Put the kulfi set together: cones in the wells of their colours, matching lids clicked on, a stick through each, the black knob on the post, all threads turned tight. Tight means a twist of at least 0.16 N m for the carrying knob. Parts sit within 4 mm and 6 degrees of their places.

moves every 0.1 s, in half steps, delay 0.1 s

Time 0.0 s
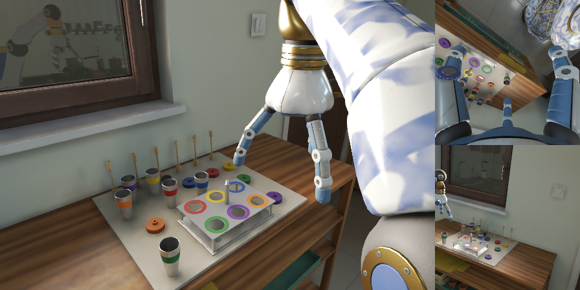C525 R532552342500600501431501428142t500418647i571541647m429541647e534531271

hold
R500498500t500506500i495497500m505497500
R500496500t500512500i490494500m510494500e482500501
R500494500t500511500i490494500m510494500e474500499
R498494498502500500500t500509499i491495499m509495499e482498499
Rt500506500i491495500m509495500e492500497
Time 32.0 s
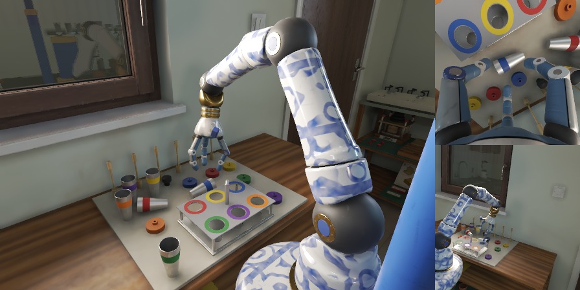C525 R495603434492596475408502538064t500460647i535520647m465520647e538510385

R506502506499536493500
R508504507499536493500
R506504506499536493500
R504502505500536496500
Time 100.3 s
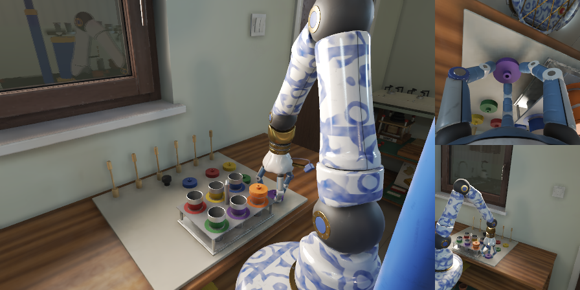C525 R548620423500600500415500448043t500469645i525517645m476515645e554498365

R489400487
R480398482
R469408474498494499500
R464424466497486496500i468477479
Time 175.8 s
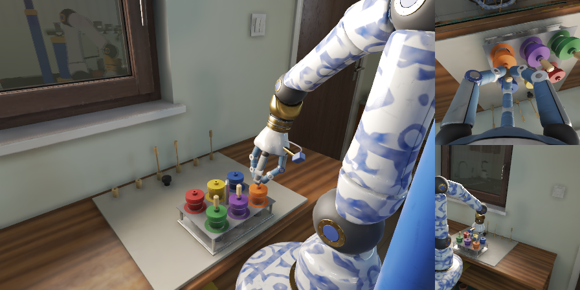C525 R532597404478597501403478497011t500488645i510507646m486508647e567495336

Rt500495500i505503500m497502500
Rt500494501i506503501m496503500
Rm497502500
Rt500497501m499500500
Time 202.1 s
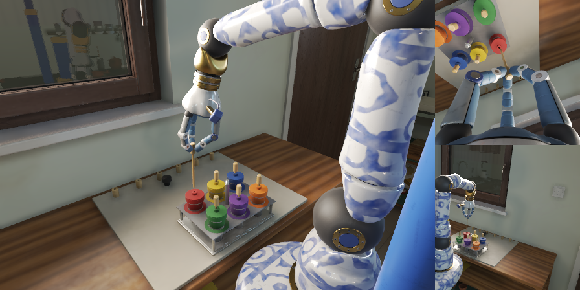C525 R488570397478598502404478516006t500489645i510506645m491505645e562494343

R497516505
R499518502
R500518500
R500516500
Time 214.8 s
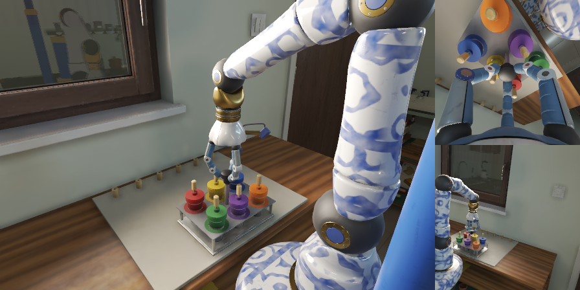C525 R509591401500600500428500430027t500477646i519510646m482511646e557494344

R501502498500608500500
R501502498498610499500
R501502498498610499500
R501502498498608499500
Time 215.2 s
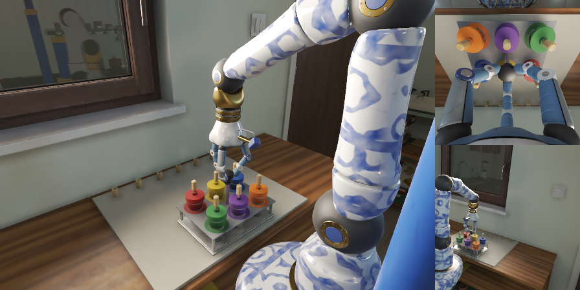C525 R509591401500600500400500503027t500477646i519511646m481510646e557494343

R501502498498608499500
R501502498500608500500
R501502498500608500500
R501502498498610499500
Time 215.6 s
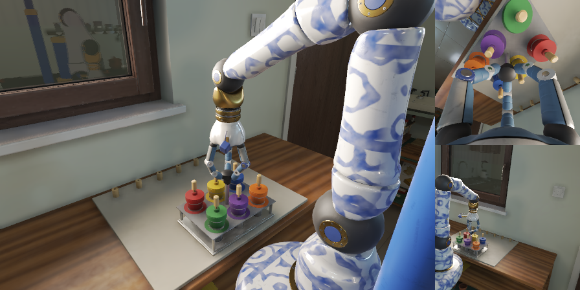C525 R509591401500600501432499574027t500477646i519511646m481511646e557494343

R501502498498610499500
R500502496500608500500
R500502496500608500500
R499502497500608500500
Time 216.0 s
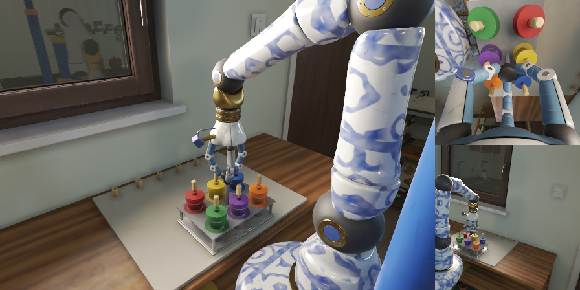C525 R509591401500600500506500600027t500478645i519511646m481511646e557494343

R499502497498610499500
R499502497498610499500
R499502497500608500500
R499502497500608500500i483488491m516487491
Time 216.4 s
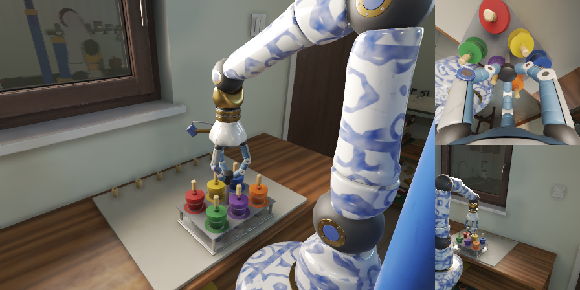C525 R509591401500600500576500565027t500478645i519511646m481511646e557494343

R499502497500608500500
R499502497500608500500
R499502497500610500500t500511495i487491493m512490493
R498502499500610500500t500504498i495497498m504497498
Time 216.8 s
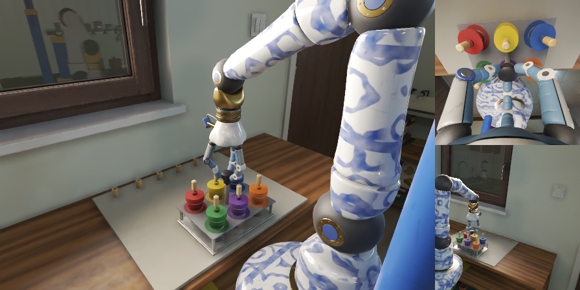C525 R509591401500600500600500491028t500478646i519511646m481511646e557494343

R498502499500602500500t500499500i500501500m499500500
R498502499500566500500t500499500i501501500m499501500
R498502499498530499500t500498500i501501500m498500500
R500502500498512499500t500498500i501501500m498501500
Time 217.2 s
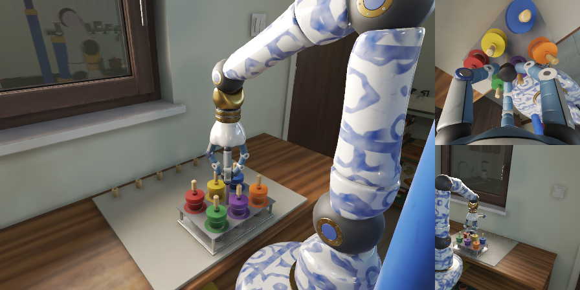C525 R509591400500600500583500444032t500476646i522512646m480512646e556494343

R500500500500500500500t500497500i501501500m497501500
R501498498502458501500t500499500m498501500
R500498500500414500500
R500500500500394500500
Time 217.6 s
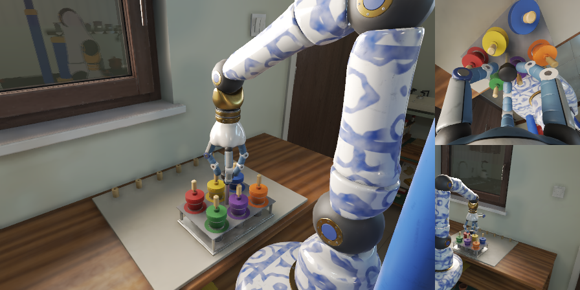C525 R509591400500600500596500471036t500474646i523513646m478513646e556494343

R500500500499388502500t500499500i501501500m499500500
R500498500499388502500i502501500m498501501
R500498500500388500500t500498501
R500500500500388500500
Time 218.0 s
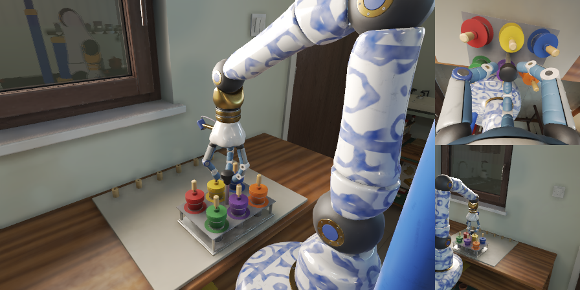C525 R509591400500600500586500551039t500473646i524514646m476514646e557494343

R500500500500390500500
R500500500500390500500
R500498500500388500500
R500498500499388502500
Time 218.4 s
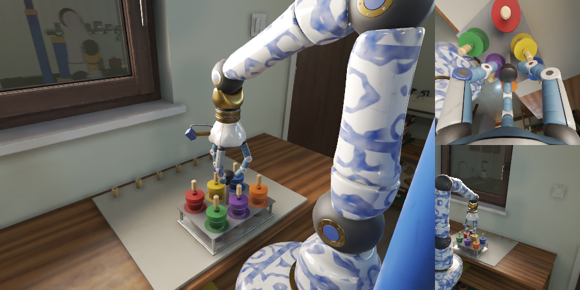C525 R509591400500600500520500598040t500472647i524514646m476514647e557494343

R500498500499388502500
R500500500500390500500
R500500500500390500500
R500500500500388500500m499500500
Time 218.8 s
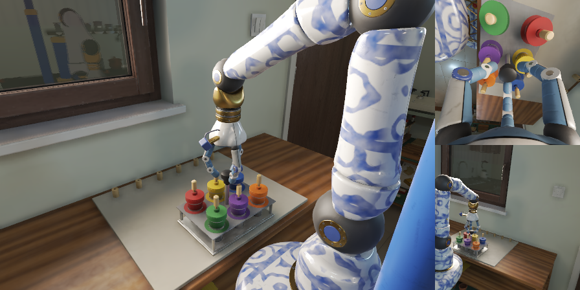C525 R509591400500600500442500581040t500472647i524514646m476514647e557494343

R500500500500388500500
R500500500500388500500
R500500500500390500500
R500500500500390500500
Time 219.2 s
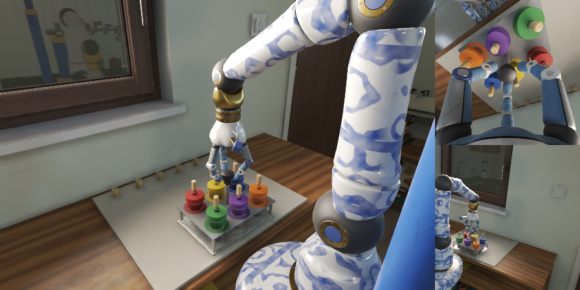C525 R509591400500600500401500511040t500472647i524514646m475514647e557494343

R500500500500388500500
R502500501500388500500
R500498500500390500500
R500498500500390500500
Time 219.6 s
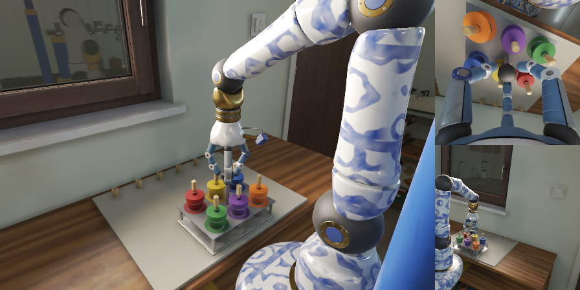C525 R509591400500600500424500435041t500472647i524514646m475514647e557494344

R500500500499388502500t500503500i498499500m503499500
R500500500499388502500t500505500i496498500m505498500
R500500500502388501500t500505500
R500500500502388501500t500501500i499500500m501499500
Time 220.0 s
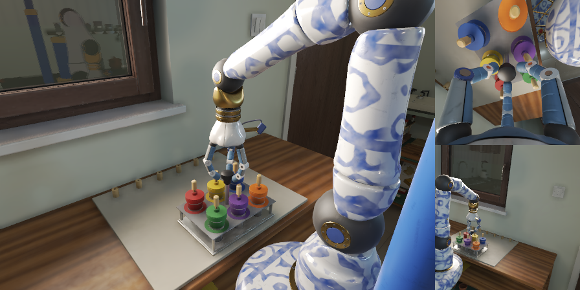C525 R509591400500600500498500400034t500475647i522512646m479513647e557494344

R500500500500396500500t500507497i492496496m508495496
R500500500500436500500t500513494i485491492m516491492
R500500500500476500500t500517492i481488489m520489489
Rt500519491i478486487m522488487
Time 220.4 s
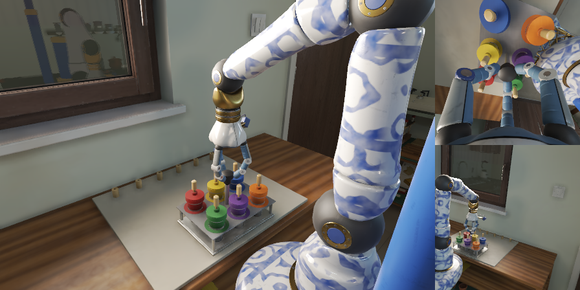C525 R509591400500600500546500411028t500477646i519512645m481511645e557494344

Rt500520490i477485486m523487485
Rm524487485
hold
R500496500
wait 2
R500496500500546500500
R500496500500592500500
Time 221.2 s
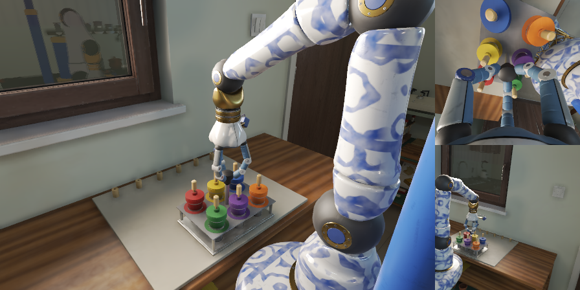C525 R509591400500600500534500406027t500478645i519511645m482511645e557494344

R500496500500610500500
R500496500500610500500
R501496498500610500500
R501496498500610500500
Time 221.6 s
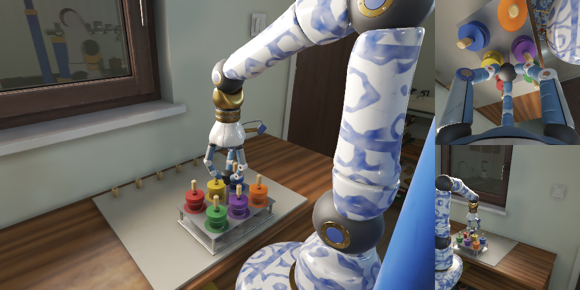C525 R509591401500600500455500411027t500477646i519511645m482511645e557494343

R501496498498612499500
R501496498498612499500t500520490m523486485
R501496498500610500500
R501496498500610500500
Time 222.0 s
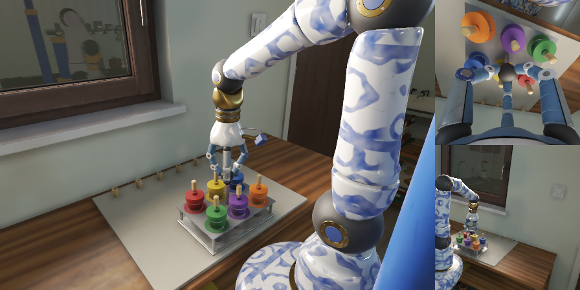C525 R509591401500600500404500473027t500477646i519511645m482511645e557494343

R501496498498610499500
R502496496498610499500
R500496496500612500500
R500496496500612500500
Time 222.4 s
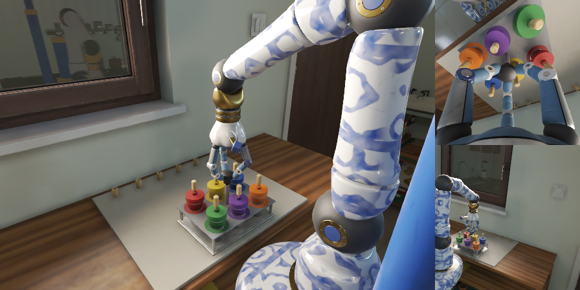C525 R509591401500600500415500552027t500478645i518511645m482511645e557494343

R500496496500610500500
R499496497498610499500
R499496497498610499500i479484486m523486486
R499496497500612500500
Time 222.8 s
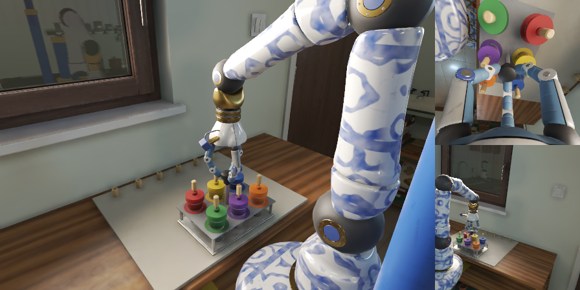C525 R509591401500600500480500598027t500478645i518512645m482511645e557494343

R499496497500612500500
R497496496500610500500
R497496496500610500500
R497496496500610500500
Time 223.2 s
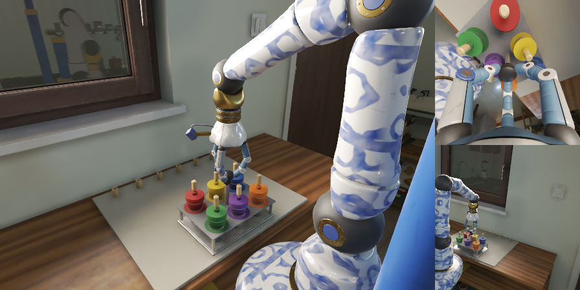C525 R509591401500600500559500581027t500478645i519511645m482511645e557494343

R497496496500610500500
R498496499500610500500
R498496499500610500500
R498496499500610500500t500514493i483488490m516488490
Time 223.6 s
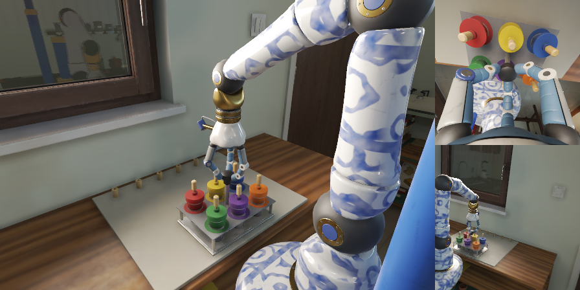C525 R509591400500600500599500512027t500478645i519511645m482511645e556494343

R498496499500610500500t500505498i494496497m506496497
R498496499500604500500t500499500i500501500m500501500
R498496499500568500500t500499500i501501500m499501500
R500498500500530500500t500499500i501501500m498501500
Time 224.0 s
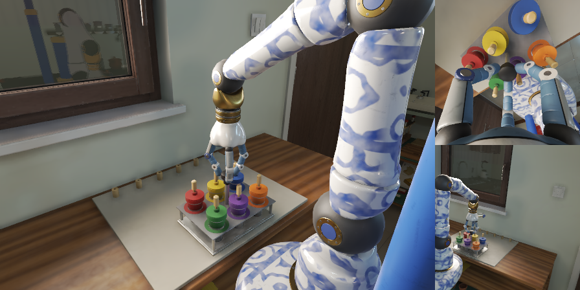C525 R509591400500600500584500446031t500476646i521512646m481513646e556494343

R500498500500512500500t500498500i501501500m498500500
R500500500500498500500
R500500500500456500500
R500500500500414500500
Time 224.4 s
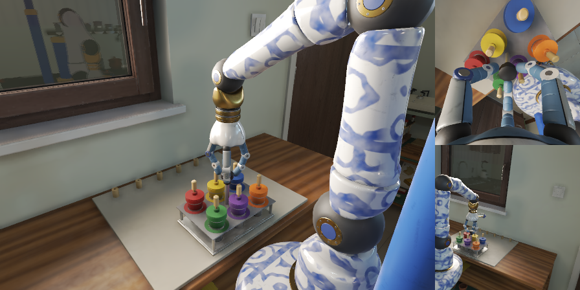C525 R509591400500600500588500453034t500474646i522513646m480513646e556494343

R500500500500394500500t500499500i501500500m497501500
R500500500500390500500
R500498500499388502500i501500500
R500498500499388502500t500499500i501501500
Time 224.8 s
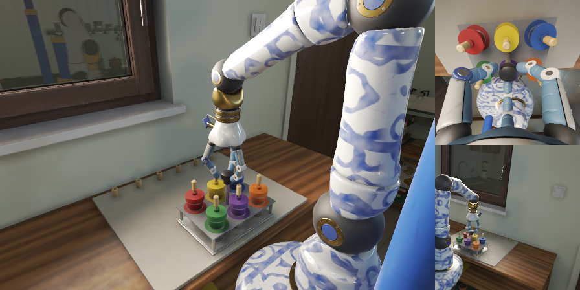C525 R509591400500600500595500531037t500473646i523513646m477514646e557494343

R500500500500388500500i501501501m499500501
R500500500500388500500t500499501i501501501m499500501
R500500500500388500500t500499501m499500501
R500500500500388500500
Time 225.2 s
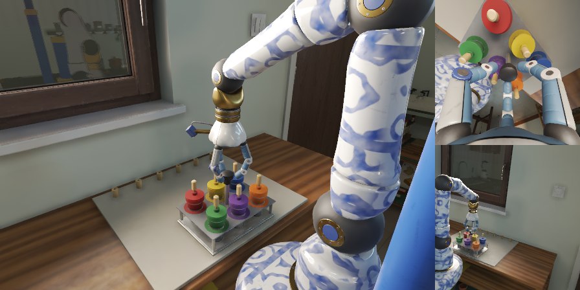C525 R509591400500600500540500591040t500472647i524514647m476514647e557494343

R500500500500390500500m499500500
R502500501499390502500
R500498500499388502500
R500498500500388500500
